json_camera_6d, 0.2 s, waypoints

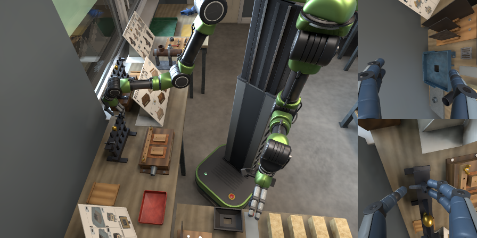R -370 -29 1376, 14 64 75, 97 6 -23, 42, tips 0 -30 146, 12 29 147, -12 29 147. L 272 330 849, -34 94 -2, 23 11 97, 126, tips 0 75 145, 12 -74 147, -12 -74 147. Base. Camera 1214, -6 -64 -77
{"right": {"position": [-0.370, -0.029, 1.376], "rotation": [0.195, -0.765, 0.614, 0.971, 0.064, -0.230], "gripper": 0.042, "thumb": [0.000, -0.030, 0.146], "index": [0.012, 0.029, 0.147], "middle": [-0.012, 0.029, 0.147]}, "left": {"position": [0.272, 0.330, 0.849], "rotation": [-0.911, -0.326, 0.254, 0.230, 0.110, 0.967], "gripper": 0.126, "thumb": [0.000, 0.075, 0.145], "index": [0.012, -0.074, 0.147], "middle": [-0.012, -0.074, 0.147]}, "base": [0.000, 0.000, 0.000]}

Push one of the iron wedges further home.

{"right": {"position": [-0.370, -0.022, 1.384], "rotation": [0.195, -0.764, 0.614, 0.971, 0.064, -0.229], "gripper": 0.043, "thumb": [0.000, -0.031, 0.146], "index": [0.012, 0.029, 0.147], "middle": [-0.012, 0.029, 0.147]}, "left": {"position": [0.272, 0.331, 0.849], "rotation": [-0.911, -0.326, 0.254, 0.230, 0.109, 0.967], "gripper": 0.126, "thumb": [0.000, 0.075, 0.145], "index": [0.012, -0.074, 0.147], "middle": [-0.012, -0.074, 0.147]}, "base": [0.000, 0.000, 0.000]}
